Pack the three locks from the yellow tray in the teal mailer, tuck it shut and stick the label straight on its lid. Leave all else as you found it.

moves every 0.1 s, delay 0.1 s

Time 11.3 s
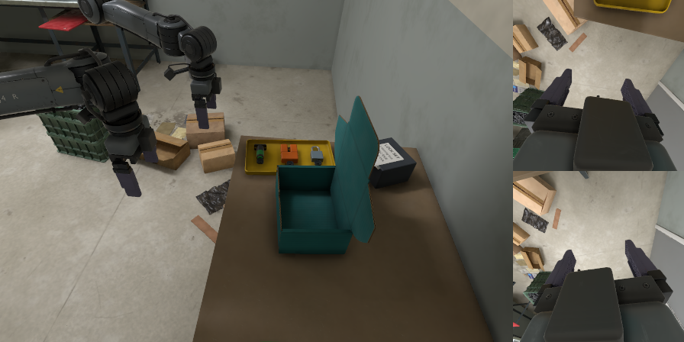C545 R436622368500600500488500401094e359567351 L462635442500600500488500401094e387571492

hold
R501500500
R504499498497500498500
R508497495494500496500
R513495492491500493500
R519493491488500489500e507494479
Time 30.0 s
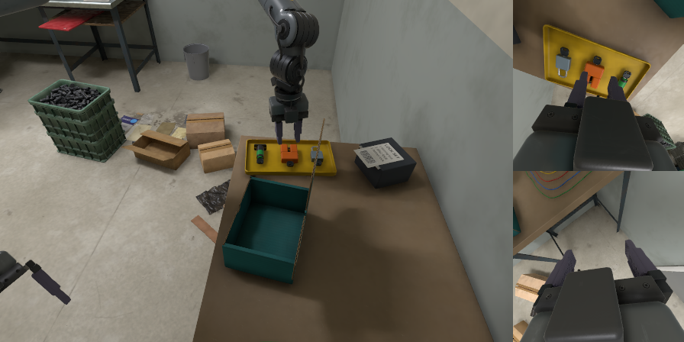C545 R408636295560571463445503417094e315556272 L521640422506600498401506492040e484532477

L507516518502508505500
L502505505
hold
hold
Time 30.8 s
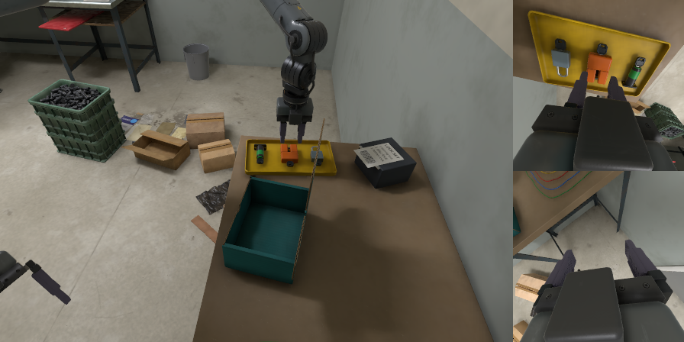C545 R408636295560571463445503417094e315556272 L524646429500600500400500502040e485534475

hold
hold
hold
hold
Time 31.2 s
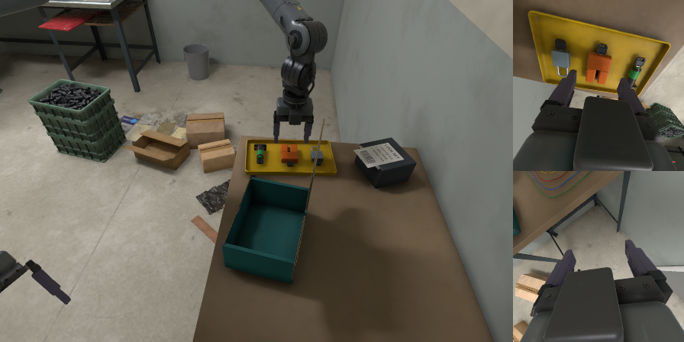C545 R408636295560571463445503417094e315556272 L524646429500600500400500502078e485534475

L500502500
L500511500
L500521500
L499526500
L499526500
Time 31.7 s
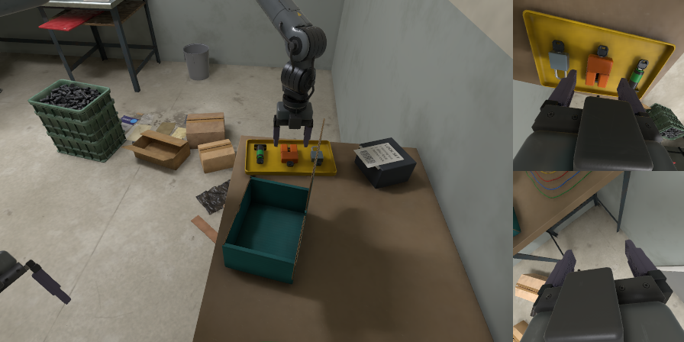C545 R408636295560571463445503417094e315556272 L524650429500600500400500502078e485536473

L500521501
L500514501
L501507500
hold
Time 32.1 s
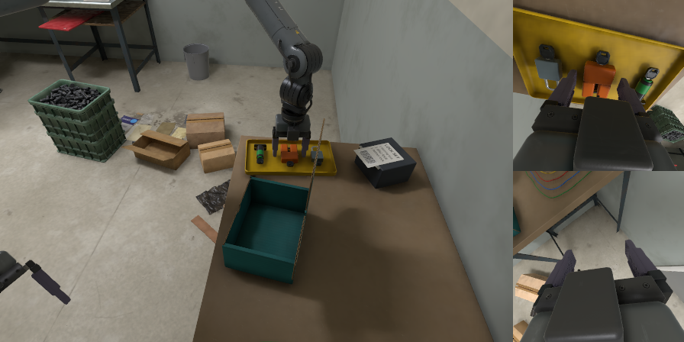C545 R408636295560571463445503417094e315556272 L523660429499600500400499502078e485541469

hold
hold
hold
L500499500500500499460
L500500500500500499460
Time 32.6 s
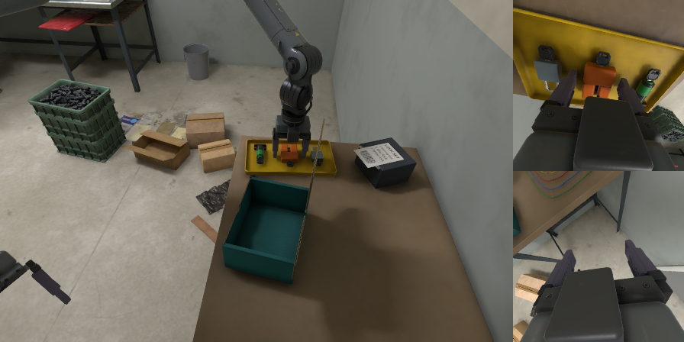C545 R408636295560571463445503417094e315556272 L524660429500600500400500502078e485542468

L500500500500500500460
hold
hold
L500500500500500500460
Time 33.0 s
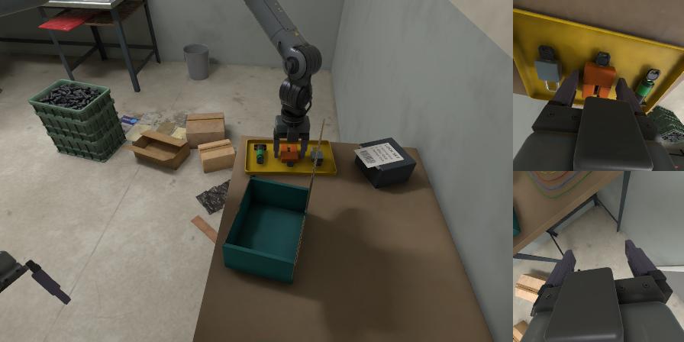C545 R408636295560571463445503417094e315556272 L524660429500600500400500502064e485542469

L500500500500500500460
L500500500500500500490
L500497500500500500490
L500479500500500500490
L501458500
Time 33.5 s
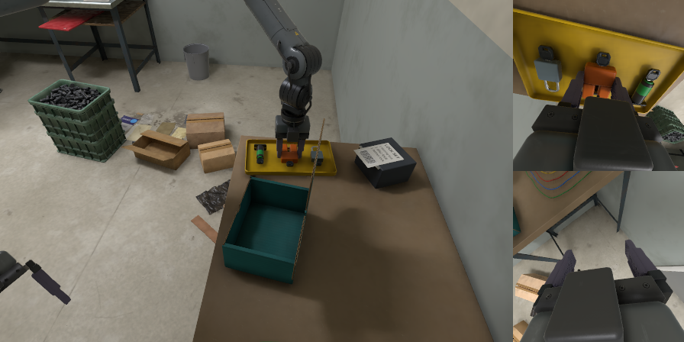C545 R408636295560571463445503417094e315556272 L523660429500600500400500502052e485542469

L502448501
L500450498
L496462486500494501500e503484505
L492476472500488501500e506494493
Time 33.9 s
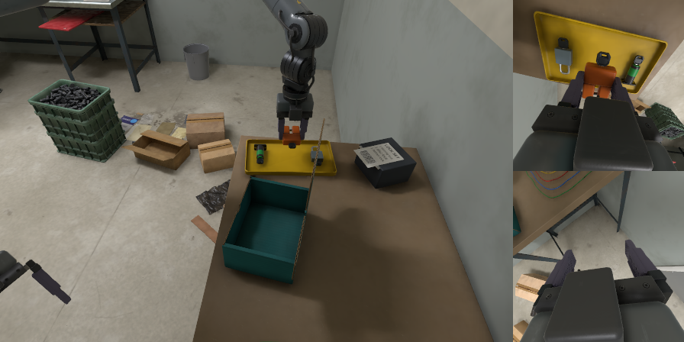C545 R408636296560571463445504417094e315556272 L524640429500600500400500501052e485532477

L490488464500484500500e507504485
L489496462500483500500e507509481
L489500463500483500500e507510479
L490499462500483500500
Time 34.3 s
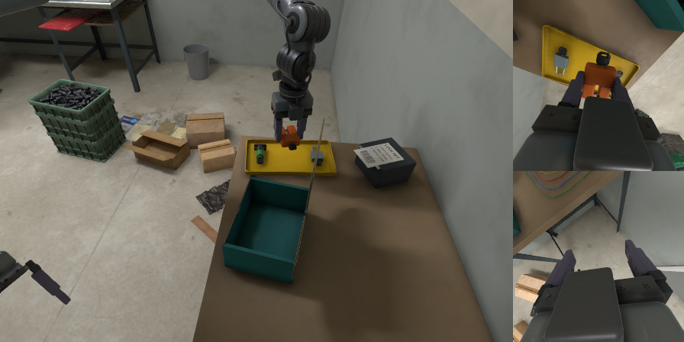C545 R408636295560571463445503417094e315556272 L519633415500600500402500479052e487532472

L490499462500483500500
L490499462500483500500
L489500463500483500500
L490500463500483500500
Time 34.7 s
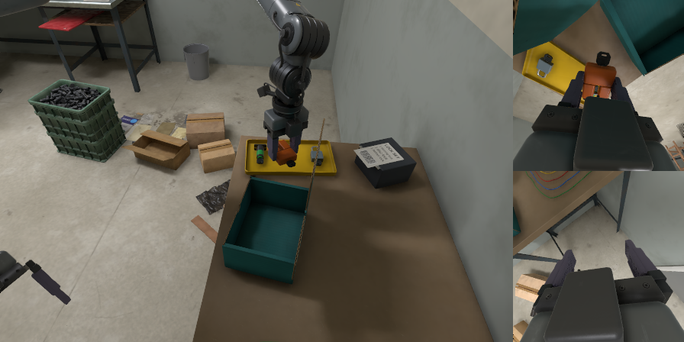C545 R408636295560571463445503417094e315556272 L514633398500600500411500454052e490537461

L489499463499483500500e505505471
L489499463500483500500e506500469
L490499463500483500500e505500467
L490499462500483500500e504499466
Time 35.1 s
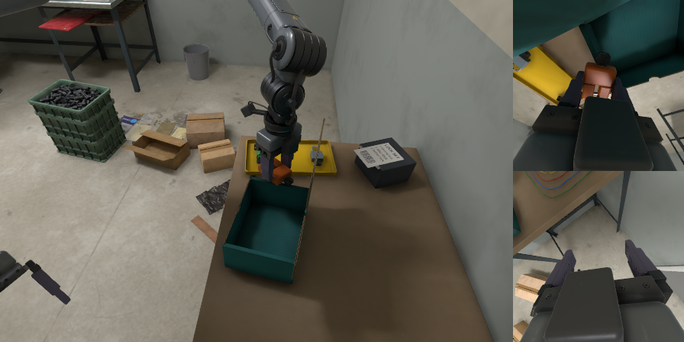C545 R408636295560571463445503417094e315556272 L510634381500600500426500433052e492540447

L489499463500483500500e503497465
L489499463500483500500e501496465
L490499463500482500500e498499465
L490499462500482500500e495503465
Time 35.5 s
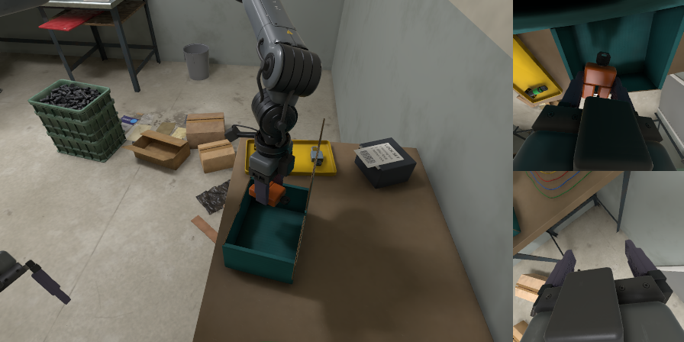C545 R408636295560571463445503417094e315556272 L505634365500600500446500416052e493539432

L489499463500483500500
L490499465499485500500
L494499479499491500500
L498499493
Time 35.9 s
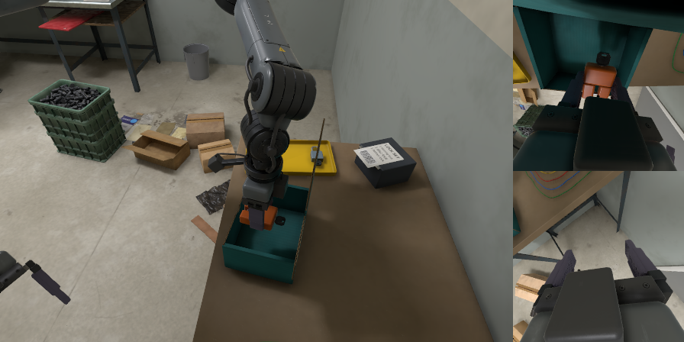C545 R408636295560571463445503417094e315556272 L500634348500600500470500405052e490541416

hold
L501499501500500500500
L500502500
L500516500
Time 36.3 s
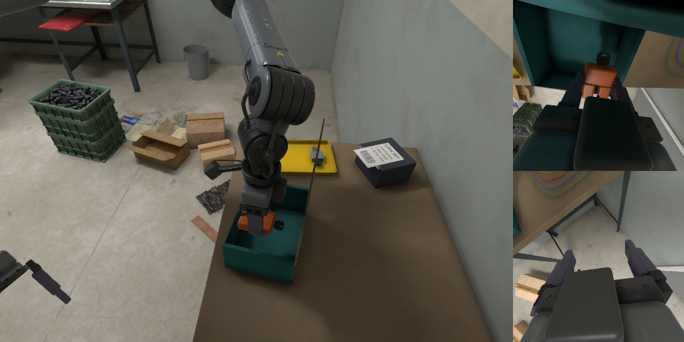C545 R408636295560571463445503417094e315556272 L499633347500600500473500404052e489541415

L500530500
L499537500
L500536500
L500534500
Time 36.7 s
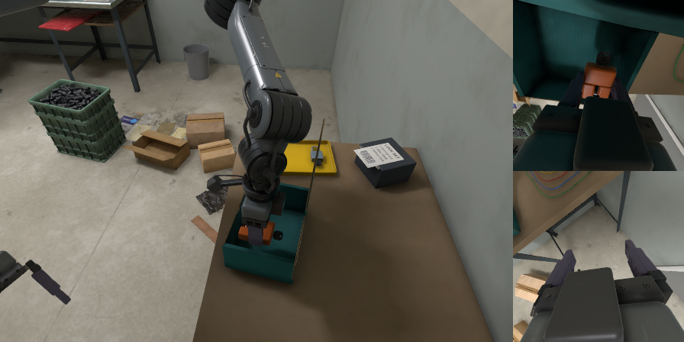C545 R408636295560571463445503417094e315556272 L499645347499600500473500404052e486546412

L501529500
L501522500
L500515500
L501507500
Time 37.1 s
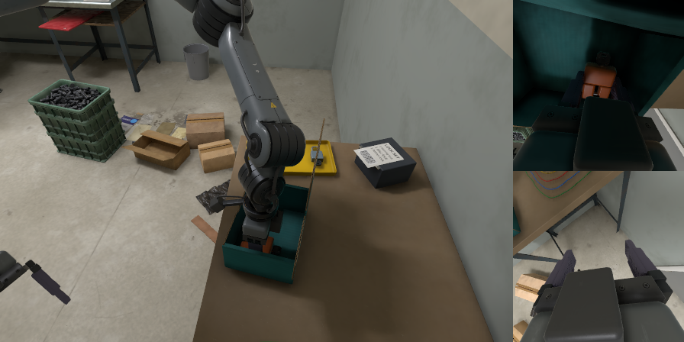C545 R408636295560571463445503417094e315556272 L499657347499600500473500404052e481552408

hold
hold
hold
L500500500500500500510
L500500500500500500509
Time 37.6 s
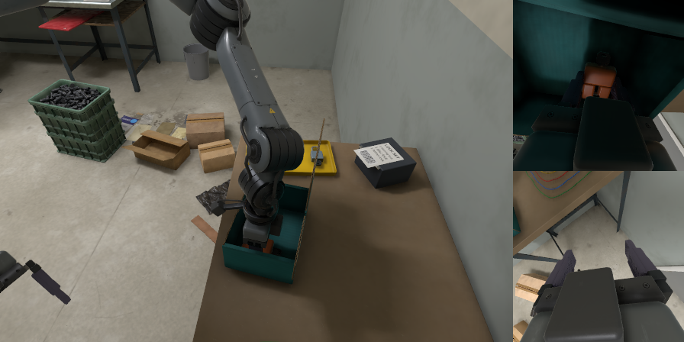C545 R408636295560571463445503417094e315556272 L500660347500600500473500404052e480553407

hold
hold
L500497500
L500479500e511489508
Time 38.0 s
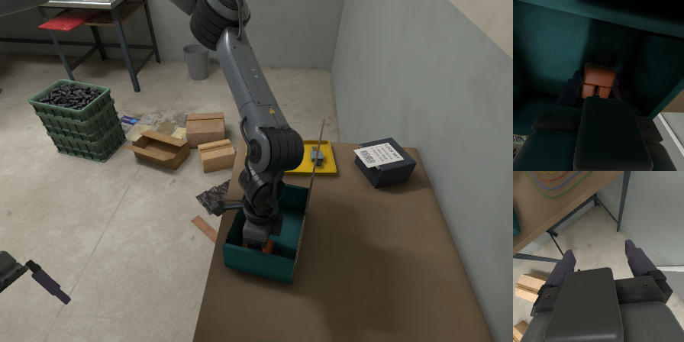C545 R408636295560571463445503417094e315556272 L500660347500600500473500404061e480553407

L500459500e519481515
L501449500e519479516
L501451503500501500500e516480515
L504463515501506500500
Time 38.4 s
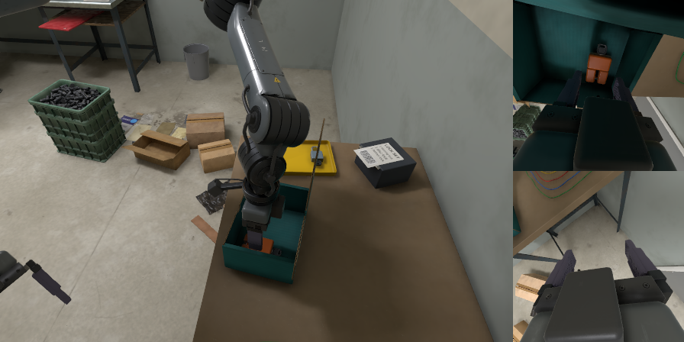C545 R409636295560571463445504417094e315556272 L500642347500600500472500404061e486546412

L509476529501511500500
L512489540500515501500
L513497544500517501500
L513500544500517500500
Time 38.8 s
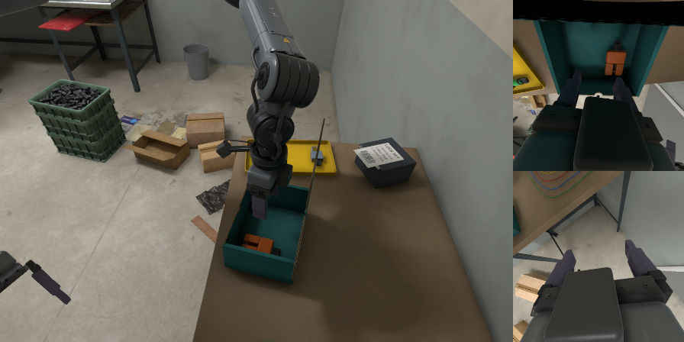C545 R409636295560571463445504417094e315556272 L504633360500600500455500410061e492540426

L513501544500517500500
L513501545500517500500
L513500545500517500500e501488536
L514500544500517500500e500486534
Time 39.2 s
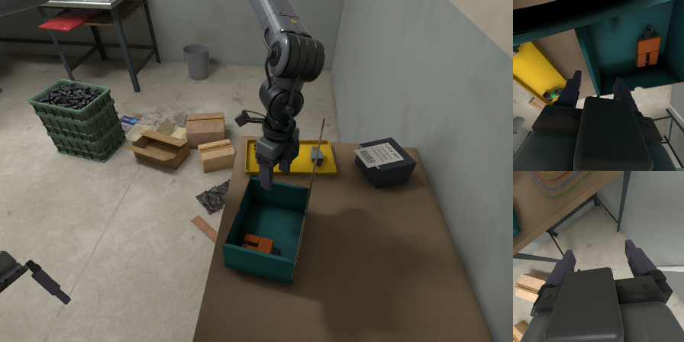C545 R408636295560571463445504417094e315556272 L510634380500600500433500425061e494537444

L514500544500517500500
L514500544500517500500
L514500544500517500500
L515501542501517500500
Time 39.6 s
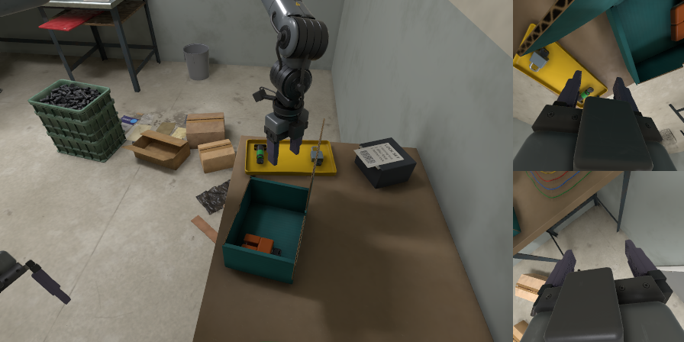C545 R408636295560571463445504417094e315556272 L516634400500600500416500445061e493531459

L518504539500517500500
L523508534500518500500
L529512529500518500500
L533515523500517500500
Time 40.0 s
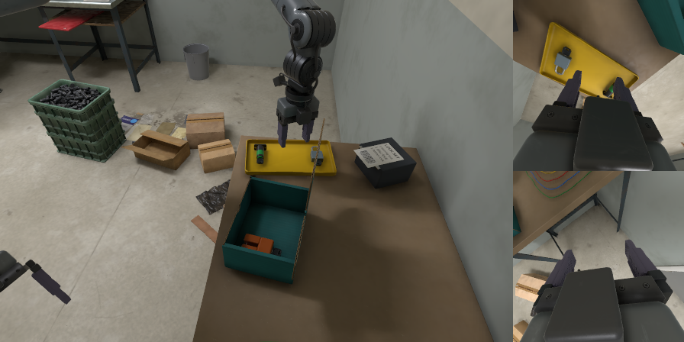C545 R408636296560571463445504417094e315556272 L525636416500600500405500470061e490528468

L536518520500517500500
L537519519500517499500e507506477
L534517518500516499500
L522509511500510499500
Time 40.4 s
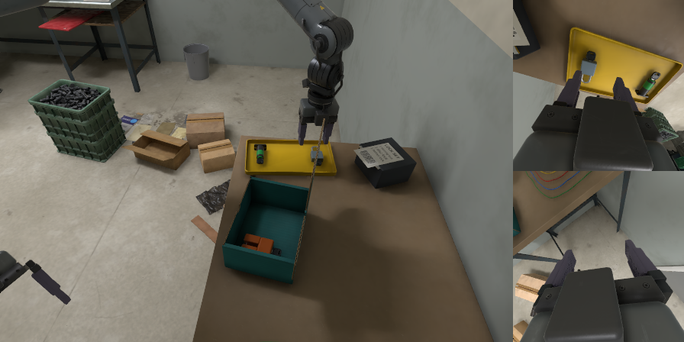C545 R408636295560571463445503417094e315556272 L541644425500600500400500495061e492531461

L507503504
hold
hold
L500514500
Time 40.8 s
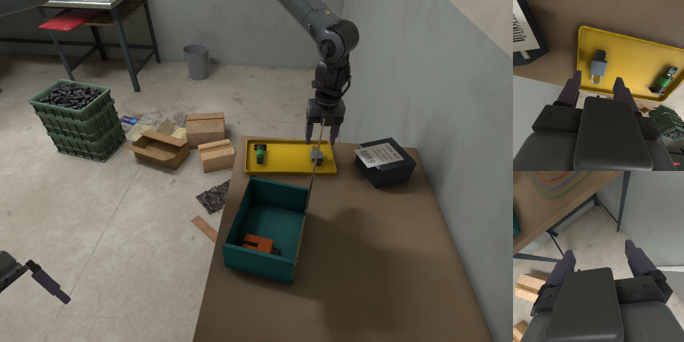C545 R408636295560571463445503417094e315556272 L545646427500600500400500501061e493532457

L500527500
L498529499
L499524499500501500500
L501518501
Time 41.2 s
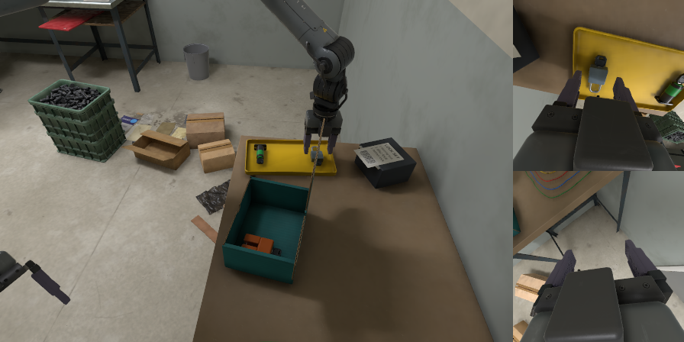C545 R408636295560571463445503417094e315556272 L545656427500600500400500501061e492538452

L501512500
L500506500
L500502500
hold
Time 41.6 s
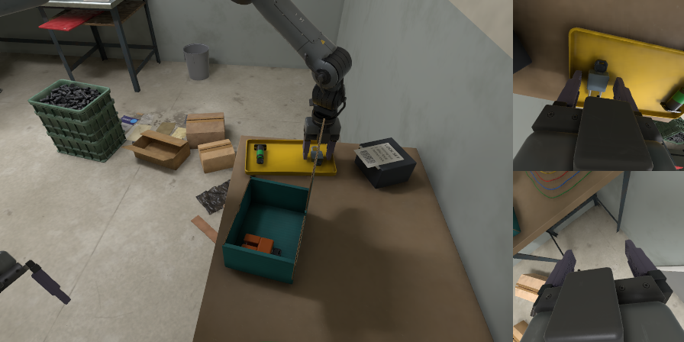C545 R408636295560571463445503417094e315556272 L545660427500600500400500502061e491543447

hold
L500500500500500500460
L500500500500500500460
L500500500500500500460
hold
L500500500500500500460
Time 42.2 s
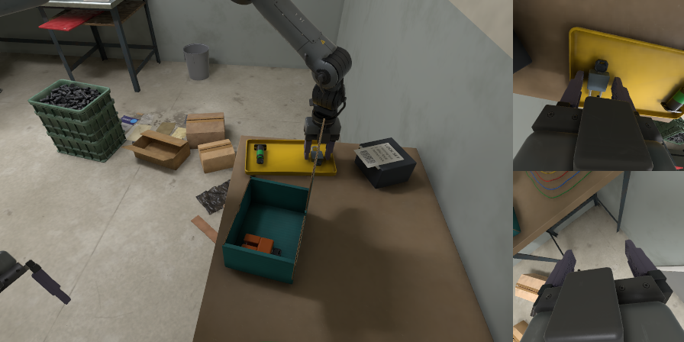C545 R408636295560571463445503417094e315556272 L545661427500600500400500502054e491543447

L500500500500500500460
hold
hold
L500496500
L500478500
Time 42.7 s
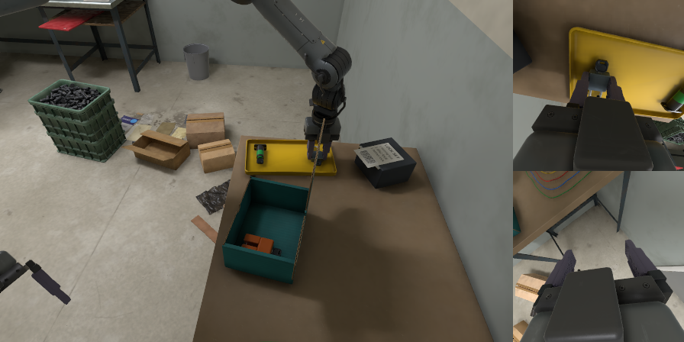C545 R408636295560571463445503417094e315556272 L545660427500600500400500502035e491543447

L501459500
L501449501
L498451499500499501500
L489462494500493501500
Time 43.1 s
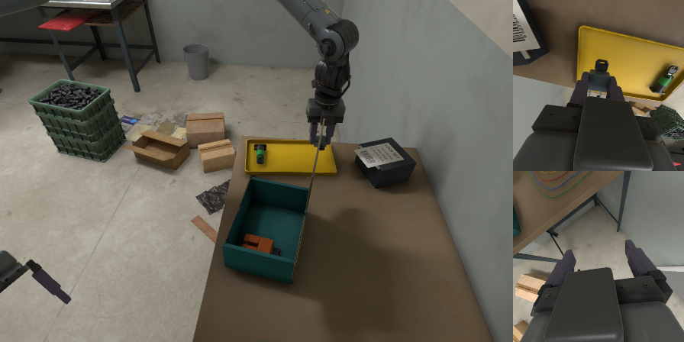C545 R409636296560571463445504417094e315556272 L545643427500600500400500502035e493533458

L479475489500488500500e498485520
L472488486500485500500
L470496484500483501500
L471500484500483501500
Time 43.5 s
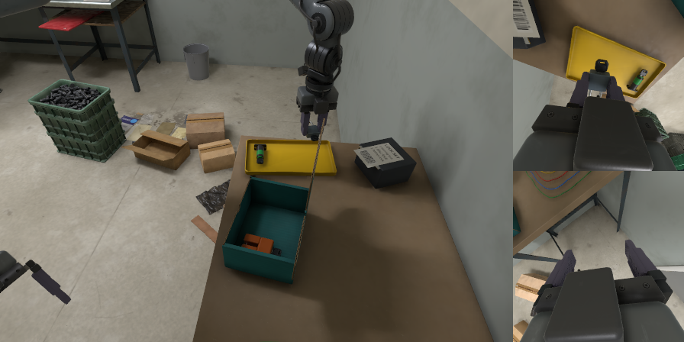C545 R408636295560571463445504417094e315556272 L535633422500600500402500483035e492526467

L472500483500483500500
L473500482500483500500
L476500479500483500500
L482500475500483500500
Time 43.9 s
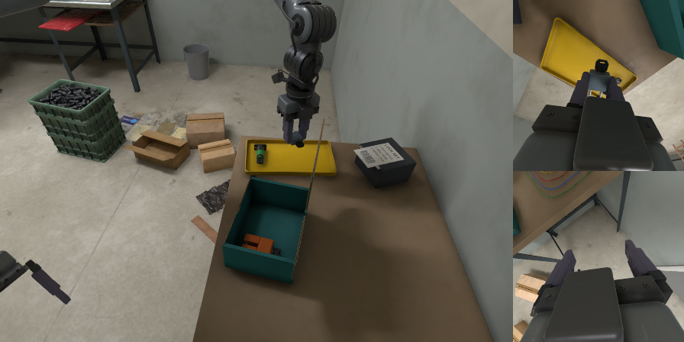C545 R408636295560571463445503417094e315556272 L524633416500600500408500460035e490527469

L487500471500482500500
L489500469500483501500
L490500468499483501500e506506478
L490500468500483500500e505505478
